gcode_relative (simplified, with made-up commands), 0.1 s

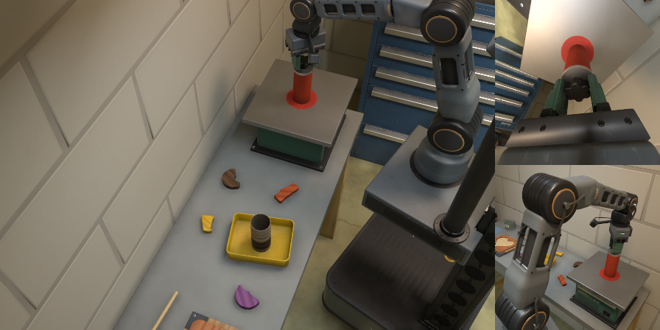R 485 71 304, 0 0 -100, 53 85 0, 36. Camera -132 1011 1287, 41 -45 -79, -77 -64 -4

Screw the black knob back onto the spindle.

G91 G1 X-0.1 Y-0.4 Z-0.2 A0.0 B0.1 C-11.8 S0.2
